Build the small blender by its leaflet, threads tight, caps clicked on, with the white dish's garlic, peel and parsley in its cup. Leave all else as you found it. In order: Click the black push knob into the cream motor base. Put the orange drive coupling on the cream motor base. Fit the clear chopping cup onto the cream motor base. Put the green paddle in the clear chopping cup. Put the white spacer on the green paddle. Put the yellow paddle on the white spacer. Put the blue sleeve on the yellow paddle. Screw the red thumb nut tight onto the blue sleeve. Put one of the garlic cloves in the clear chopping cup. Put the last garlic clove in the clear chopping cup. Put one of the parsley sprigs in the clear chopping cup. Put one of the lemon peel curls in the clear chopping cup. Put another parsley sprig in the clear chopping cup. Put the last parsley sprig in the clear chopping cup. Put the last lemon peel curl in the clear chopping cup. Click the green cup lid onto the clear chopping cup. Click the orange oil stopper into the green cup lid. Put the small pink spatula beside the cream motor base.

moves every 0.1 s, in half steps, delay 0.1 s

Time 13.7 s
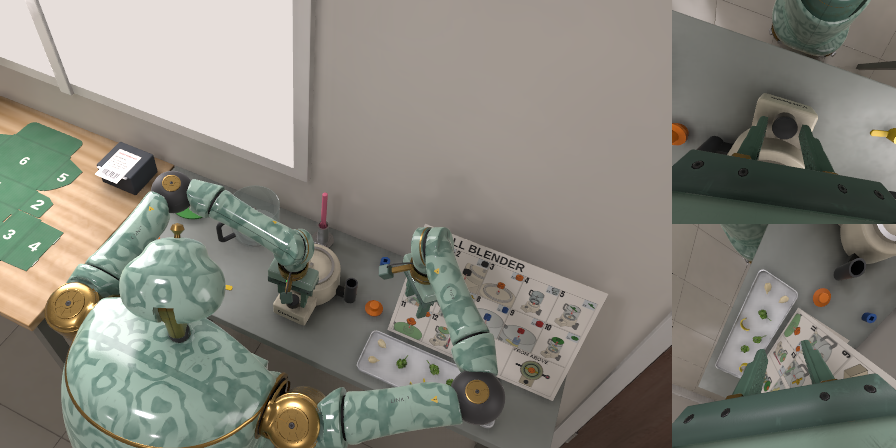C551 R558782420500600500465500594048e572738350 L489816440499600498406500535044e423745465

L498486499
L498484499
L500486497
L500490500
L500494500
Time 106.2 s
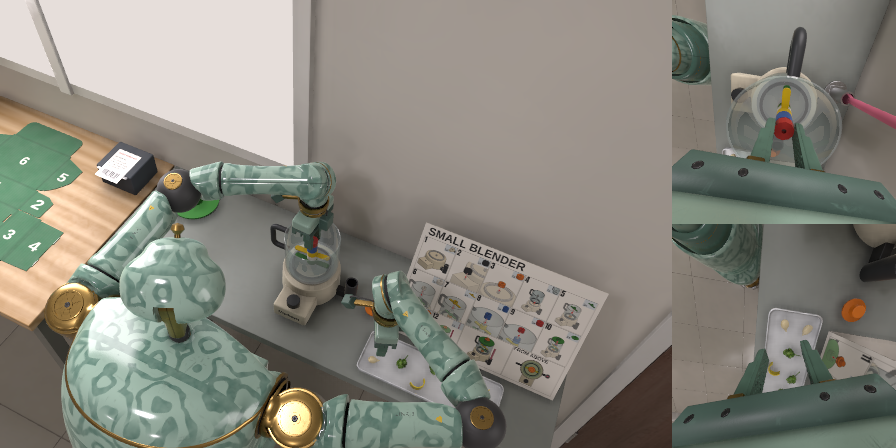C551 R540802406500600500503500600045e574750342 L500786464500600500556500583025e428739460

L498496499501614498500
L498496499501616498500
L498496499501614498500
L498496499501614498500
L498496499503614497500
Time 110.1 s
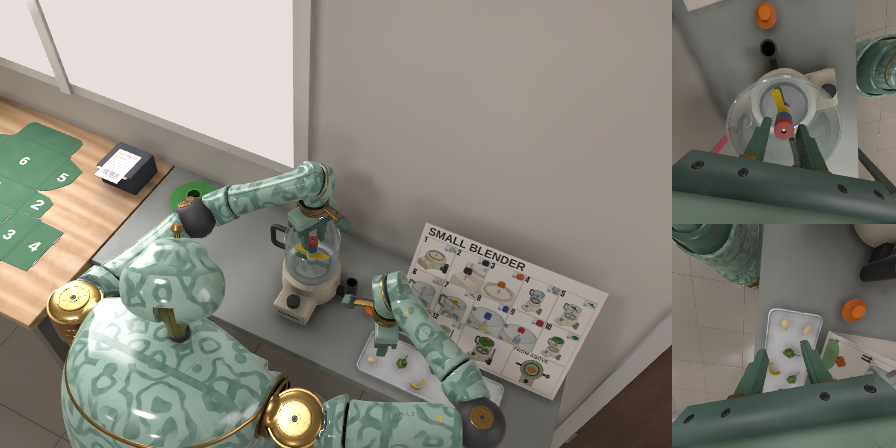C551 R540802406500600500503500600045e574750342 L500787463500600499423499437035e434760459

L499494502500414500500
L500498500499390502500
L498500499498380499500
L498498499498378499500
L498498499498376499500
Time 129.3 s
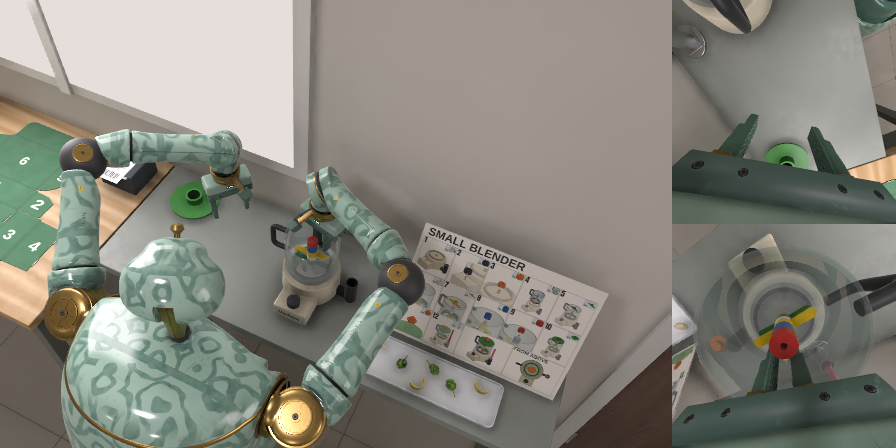C551 R505796467500600500422500563016e543738405 L447792491500600500410500456070e380724466

R498506499
hold
hold
R501498498500500500509
hold
hold
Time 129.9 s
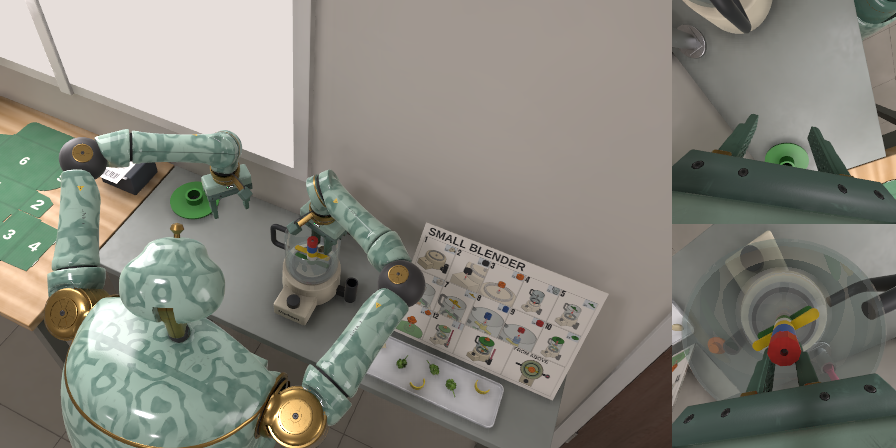C551 R505797467500600500422500563025e543739405 L447792491500600500410500456070e380724466

R498498499
R498490499
R498478499
R498458499
R498438499
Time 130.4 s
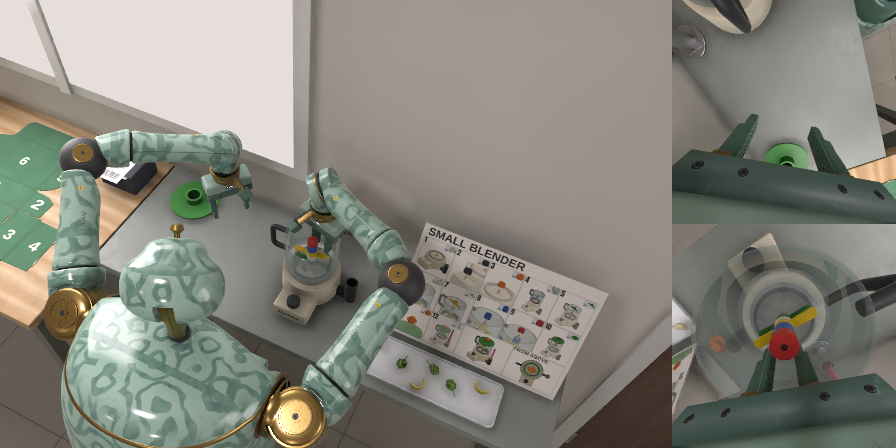C551 R505794467500600500422500563025e543738405 L447792491500600500410500456070e380724466

R501426496
R505428491500498500500
R518440479500496500500
R534450460500496500500
R548468441500494500500
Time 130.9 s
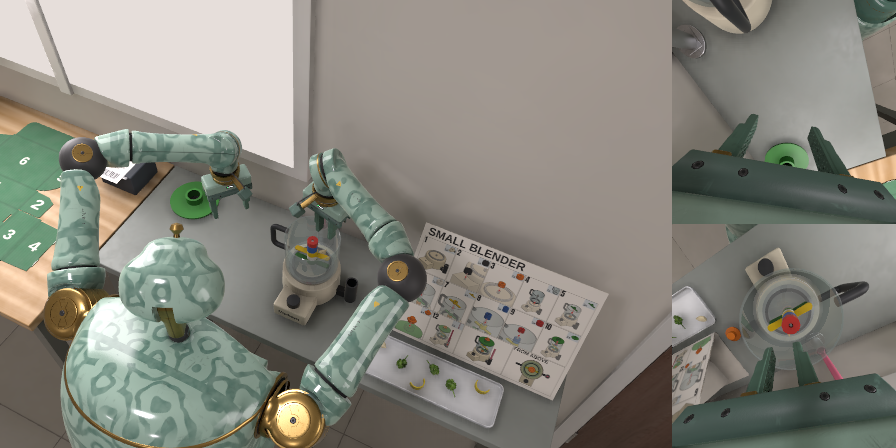C551 R508777464500600500421500562025e542728402 L447792491500600500410500456070e380724466

R559490427500494500500
R566518422498494499505
R566540422498494499500
R562556427498494499503
R558568429497496500500
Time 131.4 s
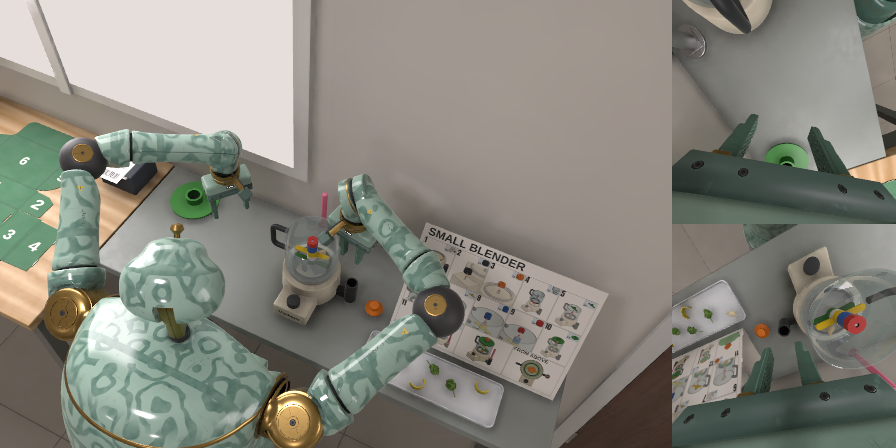C551 R525781444500600500418500557033e560730381 L447792491500600500410500456070e380724466

R554574433499496502500
R550580438500496500500
R546582440
R545584441498496499500
R541580446
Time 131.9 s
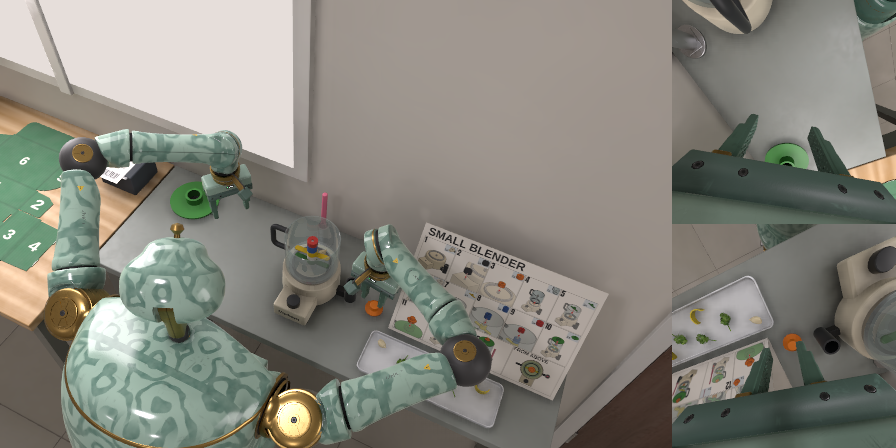C551 R538802429500600500416500554033e571742364 L447792491500600500410500456070e380724466

R536574455
R527560465500498500500
R518548476
R510534485
R504524493
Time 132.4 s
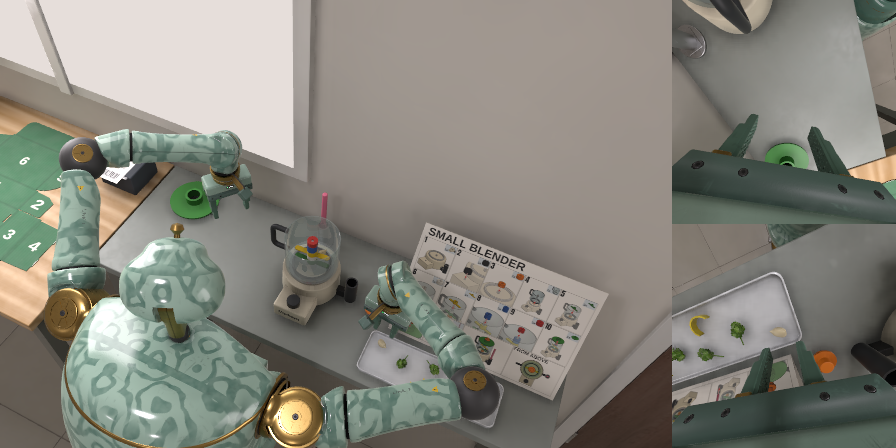C551 R545817421500600500415500553033e574750355 L447792491500600500410500456070e380724466

R501514498
R500508500
hold
hold
hold
R495506493500498500500
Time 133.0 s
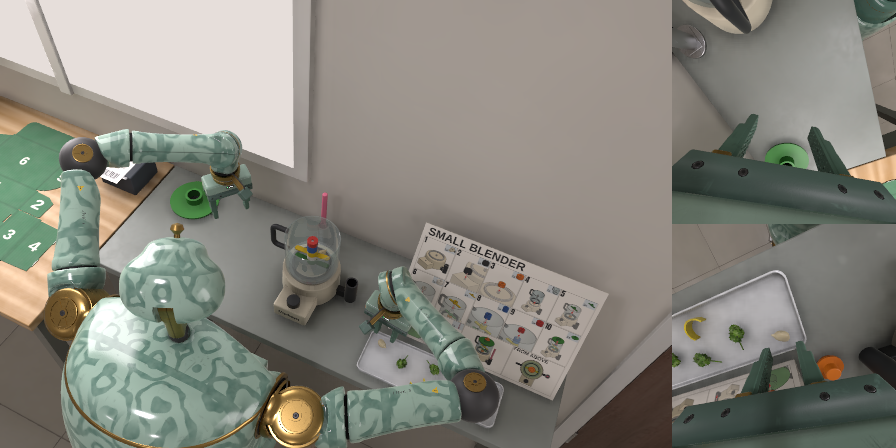C551 R545820420500600500415500553033e574751355 L447792491500600500410500456070e380724466

R492516488
R492528485
R493532486500500500497
R496528492
R498518496500500500497
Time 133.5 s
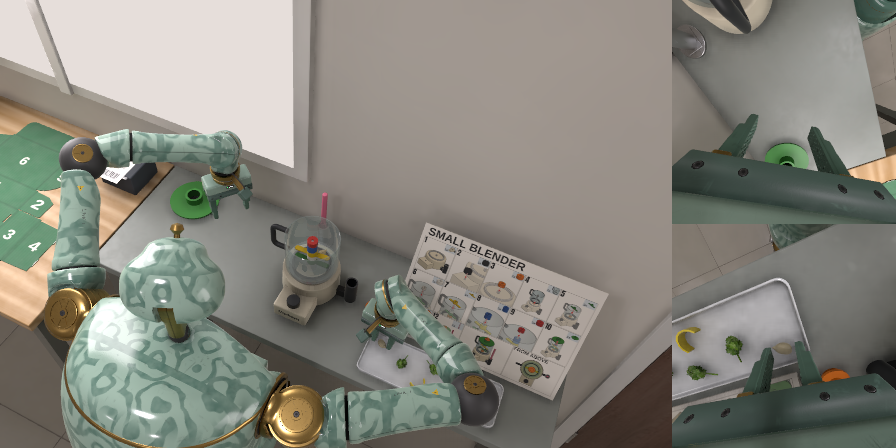C551 R544826418500600500415500552030e574753355 L447792491500600500410500456070e380724466

R500510497
R500502500500500500497
hold
R500498500500500500497
hold
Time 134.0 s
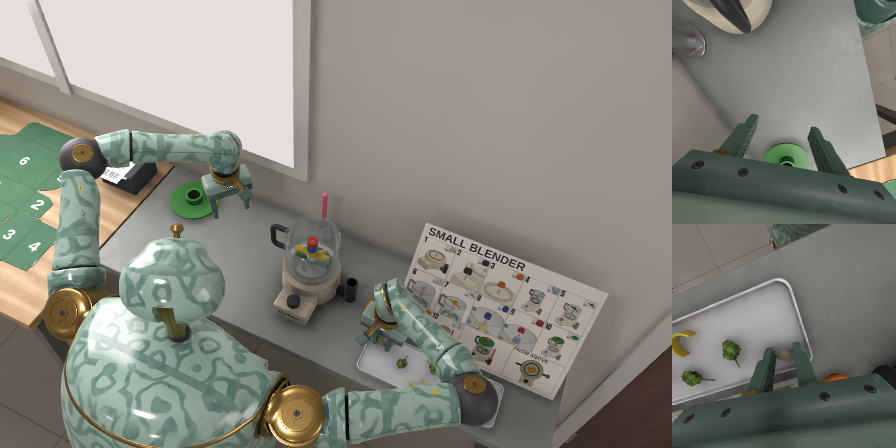C551 R544827418500600500415500552024e574754355 L447792491500600500410500456070e380724466

hold
R498486499
R497472500
R485452508
R470436519500502500500
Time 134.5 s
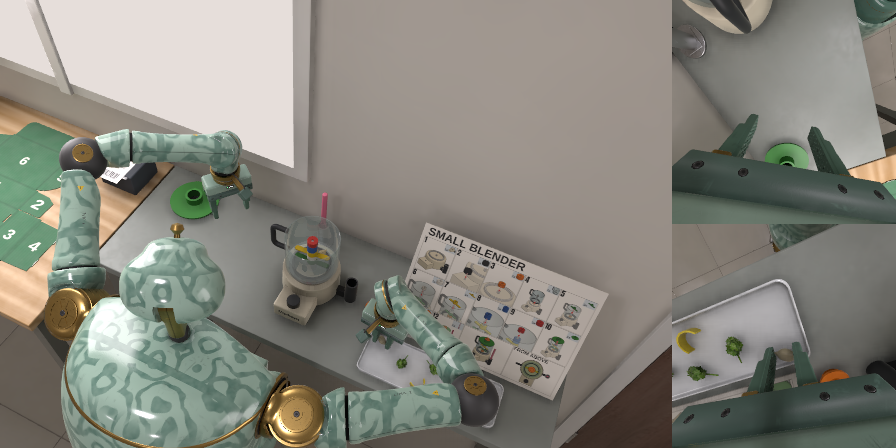C551 R543824418500600500415500552024e574753354 L447792491500600500410500456070e380724466

R453418534500504500500
R441408542500504500500
R433402545500504500500
R431402547
R430402548500504500500
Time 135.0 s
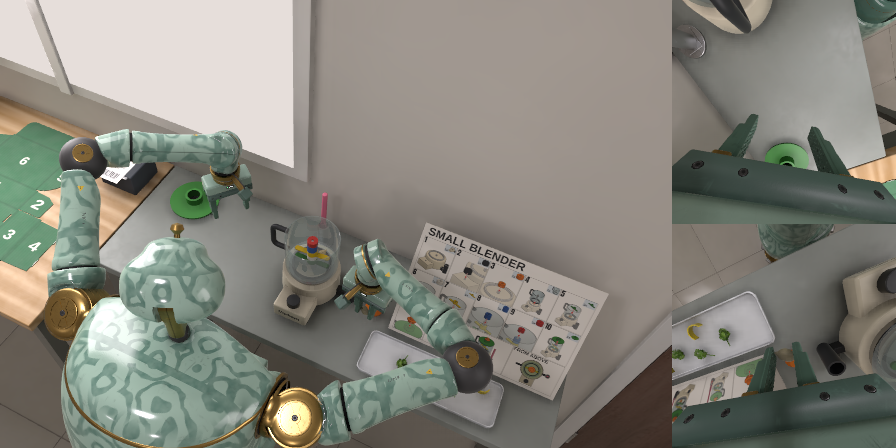C551 R528799429500600500416500555024e569741369 L447792491500600500410500456070e380724466

R429404550
R426408553500504500500
R424414556502506501500
R420426560502506501500
R419444565502506501500
